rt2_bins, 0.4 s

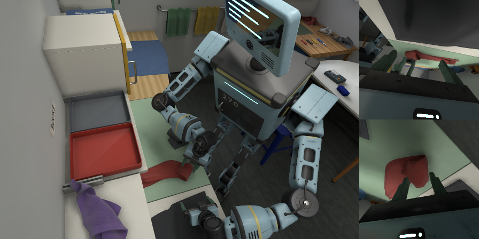R 390 -10 60, 26 -9 -96, -38 91 -18, 52. L 502 134 79, -36 -66 -67, 88 -48 0, 110. Base. Camera 854 272 1012, -51 -42 -75, -72 69 10

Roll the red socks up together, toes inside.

0 130 126 110 102 117 127 134 128 128 128 128 128 128 0 128 128 128
